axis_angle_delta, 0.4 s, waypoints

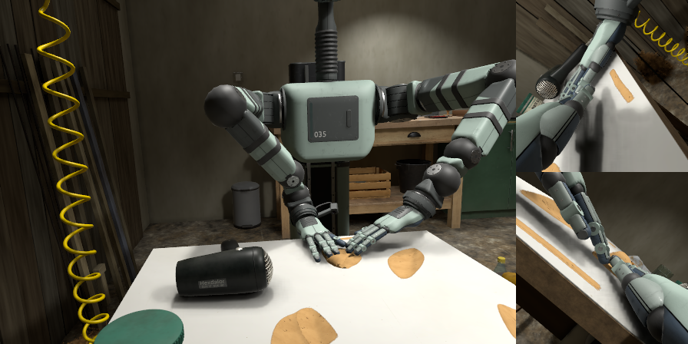R 430 -86 715, 41 19 -89, 91 -3 41, 31, tips 47 87 62, 24 125 75, 8 136 75, -15 125 78. L 445 27 735, 6 -18 -98, -23 95 -19, 25, tips 46 -87 63, 22 -121 81, 2 -129 85, -15 -122 82. Camera 1147 -240 1064, -98 2 -19, 3 100 -5

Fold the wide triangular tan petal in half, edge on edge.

right position: -0.2 -0.1 -1.5; rotation: 0.12 0.99 -0.04 4.3; gripper: 1.4; thumb: 0.1 0.0 0.0; index: -0.3 -0.9 1.1; middle: -1.2 -2.0 2.3; ring: 0.0 -0.4 0.4
left position: -0.1 0.4 -0.8; rotation: 0.85 0.53 0.04 2.2; gripper: 1.0; thumb: 0.0 0.0 0.0; index: 0.0 0.1 0.1; middle: 0.2 1.6 1.4; ring: 0.1 0.1 0.1
